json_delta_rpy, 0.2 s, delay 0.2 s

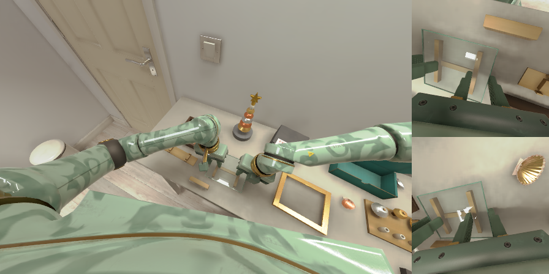R 310 -102 28, 6 20 -98, -26 -94 -21, 33. L 342 16 28, -6 -20 -98, 26 94 -21, 34. Base. Camera 121 12 552, 54 10 -84, 18 -98 0

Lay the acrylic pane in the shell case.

{"right": {"position": {"x": 0.5, "y": 0.8, "z": 16.0}, "grip": 0.28}, "left": {"position": {"x": 0.7, "y": 0.4, "z": 15.4}, "grip": 0.29}}
